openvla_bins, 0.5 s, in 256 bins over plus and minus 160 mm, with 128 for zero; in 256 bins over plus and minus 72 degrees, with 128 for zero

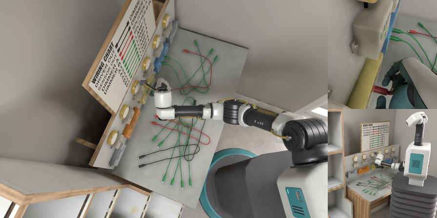R -55 -101 1220, -43 20 88, 43 -81 40, 9, tips 16 30 106, 18 64 108, 7 44 67, -10 42 59, -22 40 53. Base. Camera 1985, -6 -28 -96

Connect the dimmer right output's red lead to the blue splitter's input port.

163 110 112 129 126 125 27 129 127 128 128 128 128 127 128 131 128 127 132 128 127 132 128 128 128
